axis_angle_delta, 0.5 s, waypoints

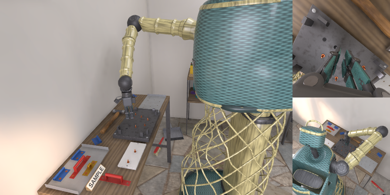R 586 -92 81, 0 0 -100, 12 -99 0, 15. Base. Camera 383 908 664, 8 -91 -41, -100 -5 -8

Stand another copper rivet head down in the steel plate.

position: -2.6 20.3 0.0; rotation: 0.98 0.17 0.12 0.1
base: 0.0 0.0 0.0
